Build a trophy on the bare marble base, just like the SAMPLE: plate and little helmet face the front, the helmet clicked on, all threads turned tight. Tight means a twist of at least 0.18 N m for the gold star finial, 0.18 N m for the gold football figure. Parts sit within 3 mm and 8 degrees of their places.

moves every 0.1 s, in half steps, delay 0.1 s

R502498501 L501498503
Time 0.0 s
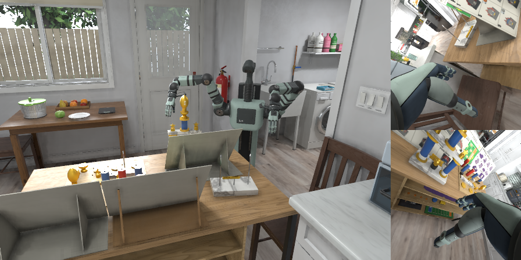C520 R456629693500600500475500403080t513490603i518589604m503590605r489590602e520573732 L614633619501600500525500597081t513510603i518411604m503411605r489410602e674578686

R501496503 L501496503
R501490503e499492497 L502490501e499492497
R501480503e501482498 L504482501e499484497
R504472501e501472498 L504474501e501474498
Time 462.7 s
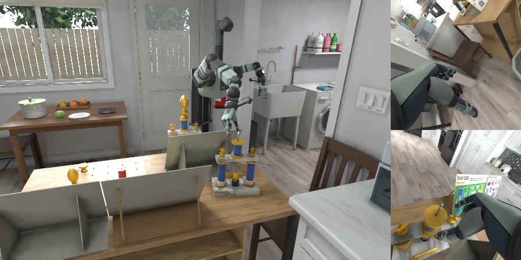C520 R544603533528592475433500426043t512501605i512577606m505536562r492534555e519529620 L637614774500600500485500599081t513510603i518411604m503410605r489410602e585570837

R480514523t500506500i500496500m500500499r500500499
R494504505t500498500i500502500m500501500r499500500
Rt500502500i500497500m500500499r500500499
Rt500496499i500504499m500500501r500500501
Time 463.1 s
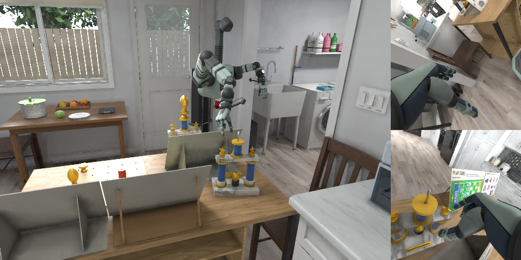C520 R539606539528593475433500426037t512505605i512573606m505536561r492534555e514526621 L637614774500600501485500599081t513510603i518411604m503410605r489410602e585570837

hold
R497498503
R497498503t500499500
hold
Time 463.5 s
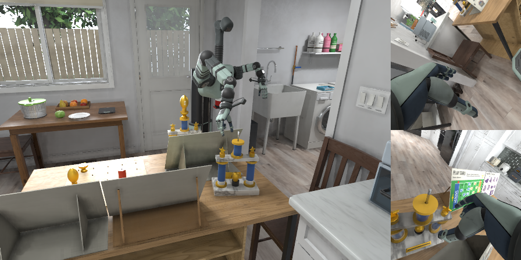C520 R539606539528593475433500426042t512502604i512577605m505536562r492534555e514526621 L638614774500600500485500599081t513510603i518411604m503410605r489410602e585570837

hold
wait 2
B498496499
B495488496
B492479493
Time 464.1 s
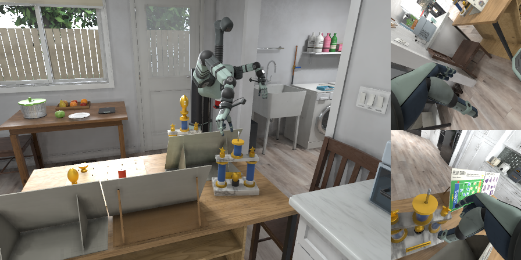C520 R539606539528593475433500426043t512501604i512577605m505536562r492534556e513526621 L637614774500600500485500599081t513510603i518411604m503410605r489410602e585570837

B488471490
B484464487
B481456484
B479450482
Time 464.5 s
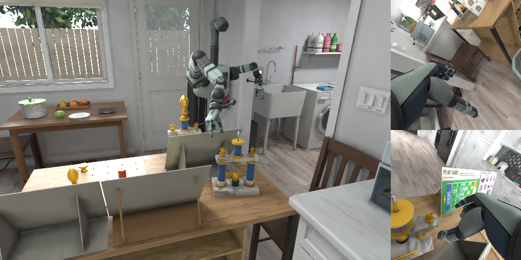C520 R522606534527593474431500428043t512501604i512577605m505536562r492534556e499526616 L627614765500600500488500599081t513510603i518411604m503410605r489410602e576570830

B476445480
B474441479
B473437477
B472435476
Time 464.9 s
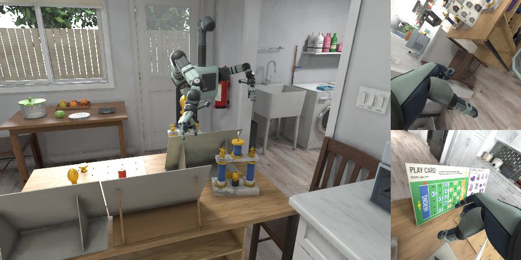C520 R489606525526593472427500432043t512501604i512577605m505536562r492534556e470526608 L607614750500600500494500600081t513510603i518411604m503410605r489410602e559570817

R496500501 B471434476
B471434477
B472435477
B473437477
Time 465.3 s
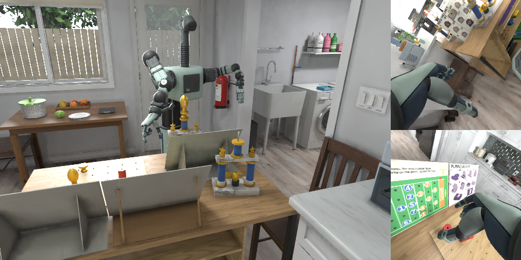C520 R446606515524593471422500437043t512501604i512577605m505536562r492534556e434526600 L580614732501600500501500600081t513510603i518411604m503410605r489410602e538570803

B474440478
B476445480
B478451483
B481457485
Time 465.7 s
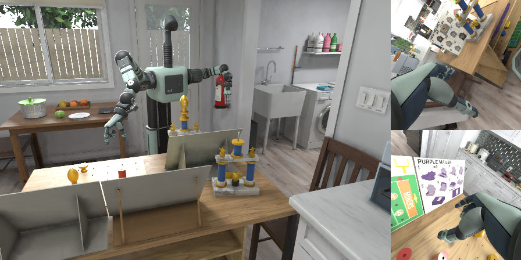C520 R407606510522593469418500442043t512501604i512577605m505536562r492534556e400526595 L554614717501600501507499600081t513510603i518411604m503410605r489410602e517570791

B485464487
B489471490
B492480493
B495488496
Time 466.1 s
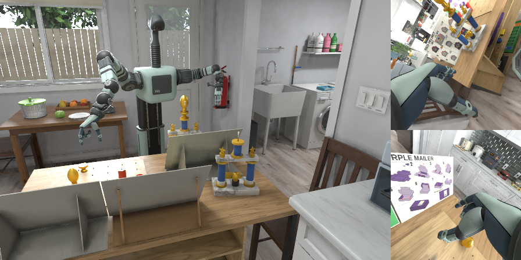C520 R383606508521593469416500445043t512501604i512577605m505536562r492534556e379526593 L537614709501600500511499599081t513510603i518411604m503410605r489410602e504570784

hold
hold
hold
hold
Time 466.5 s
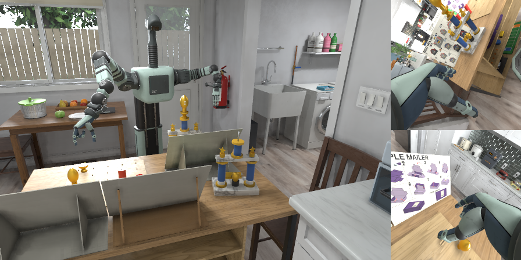C520 R379606507521593468416500446043t512501604i512577605m505536562r492534556e376526593 L535614708501600500512499599081t513510603i518411604m503410605r489410602e501570783

R495500503501500498500
hold
hold
hold
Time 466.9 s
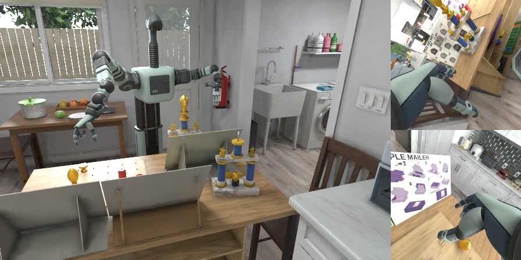C520 R379606508521593469416501446043t512501604i512577605m505536562r492534556e375526593 L535614708501600500512500599081t513510603i518411604m503410605r489410602e501570783

hold
R482504543502510501500
R461512582504522501500
R454528599506528502500
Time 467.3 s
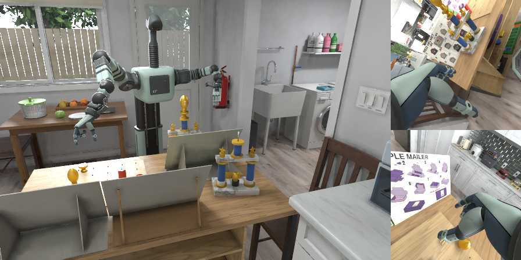C520 R378606510520593469415501448043t512501604i512577605m505536562r492534556e374525594 L535614708500600500512499599081t513510603i518411604m503410605r489410602e501570783

R456542593506528502500
R460554588508526502500
R461560584508526501500
R461562582506526500500
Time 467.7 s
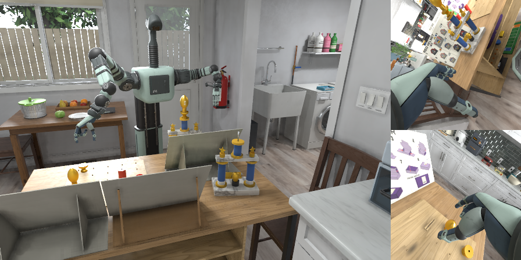C520 R368614530513594469406502466043t512501604i512577605m505536562r492534556e369523597 L535614708501600500512500599081t513510603i518411604m503410605r489410602e501570783

R461564582506526502500
R461566582508528502500
R463568578508528502500
R466572573506526502500
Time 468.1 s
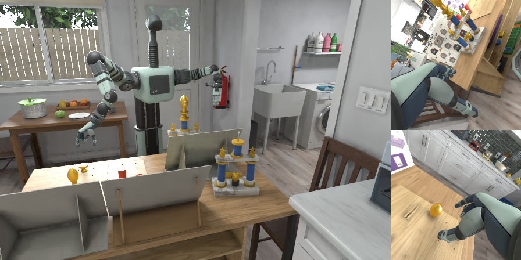C520 R360628547506596472401502485043t512501604i512577605m505536562r492534556e367528594 L535614708501600500512500599081t513510603i518411604m503410605r489410602e501570783

R467576571506526502500
R468578569506526502500
R468580569506526502500
R468582568506526500500
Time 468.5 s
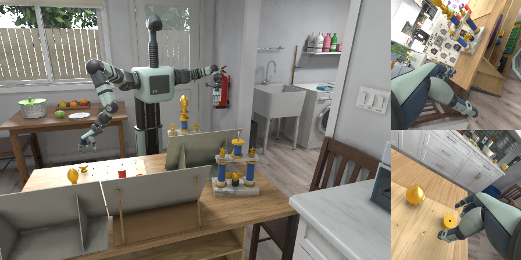C520 R353644561500597475400501504043t512501604i512577605m505536562r492534556e367538589 L535614708501600500512500599081t513510603i518411604m503410605r489410602e501570783

R470576562506526500500
R480546538504516501500
R491516516
hold
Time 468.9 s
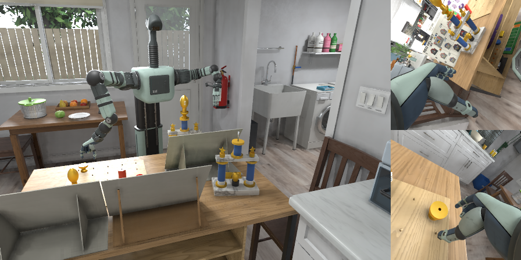C520 R348659573495598480402500520043t512501604i512577605m505536562r492534556e367551585 L535614708501600500512500599081t513510603i518411604m503410605r489410602e501570783

hold
hold
hold
R500500500
R501502498
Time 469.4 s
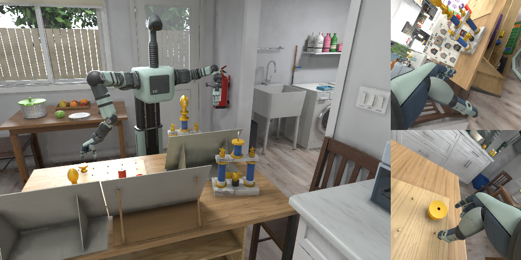C520 R348660574495598480402500520043t512501604i512577605m505536562r492534556e367551585 L535614708501600500512500599081t513510603i518411604m503410605r489410602e501570783

hold
hold
hold
R485508489
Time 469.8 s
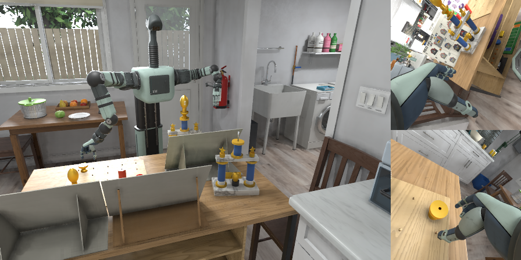C520 R348660573495598480402500520043t512501604i512577605m505536562r492534556e368551585 L535614708501600500512500599081t513510603i518411604m503410605r489410602e501570783

R473518479
R470524476
R476526478t500501500i500498500
R483528486t500505500i500494500
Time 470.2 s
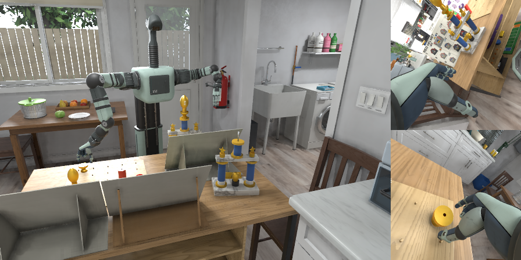C520 R343664569495598480402500521043t512501604i512577605m505536562r492534556e366554585 L535614708501600500512500599081t513510603i518411604m503410605r489410602e501570783

R491526495
R496516499i500494500
R500506500t500504500i500494500
R499502502i500495500
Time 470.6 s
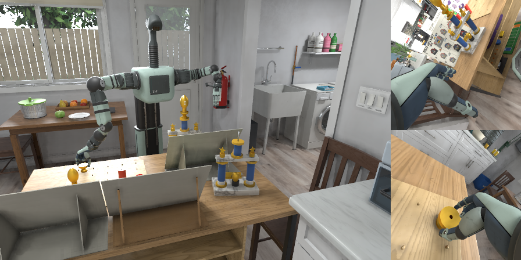C520 R342668567495598480402500520035t512506604i513571605m505536562r492534556e367558584 L535614708501600500512500599081t513510603i518411604m503410605r489410602e501570783

R499502502t500504500i500495500
Rt500504500i500495500
Rt500504500i500495500
Rt501500500i500499500
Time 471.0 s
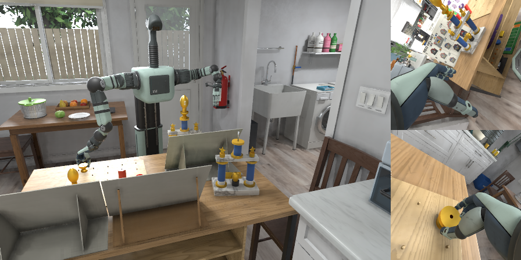C520 R342669567495598480402500520028t512509604i512565605m505536562r492534556e367559584 L535614708501600500512500599081t513510603i518411604m503410605r489410602e501570783

Rt501506500i501495500m500500499r500500499
Rt501511499i501490498m500500497r500500497
Rt501516498i502486497
Rm500500497
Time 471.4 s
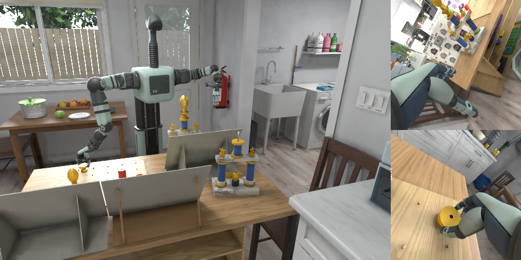C520 R342669567495598480402500520027t513511604i513564605m505537561r492534554e367559584 L535614708501600500512500599081t513510603i518411604m503410605r489410602e501570783

Rt500516498i501485498m500500497r500500498
Rr500500498
Rt501515498i501485497m500500497r500500498
Rr500500498
R499496502
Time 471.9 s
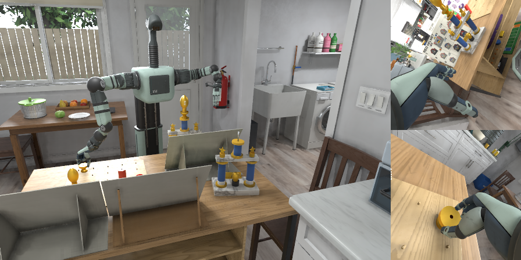C520 R342669567495598480402500520026t512511604i512564606m505537557r492534551e367559584 L535614708501600500512500599081t513510603i518411604m503410605r489410602e501570783

R500472500m500500498r500500498
R502446494500496500500e475454513
R510426480500486500500e480436517
R522416465500474500500i502486497m500501498r500501499e492428518
